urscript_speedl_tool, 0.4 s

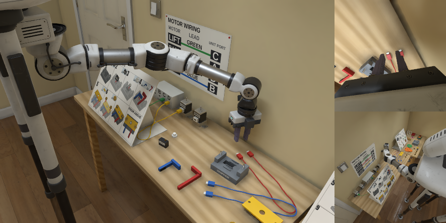R 292 691 854, 0 100 1, 96 0 26, 30. Base. Camera 766, 0 55 83, 100 0 0

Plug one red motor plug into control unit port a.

speedl(in_tool([-0.075, 0.064, 0.062, -0.27, 0.02, -0.23]), a=5)
rq_move(186)
set_base([0.000, 0.000, 0.000])
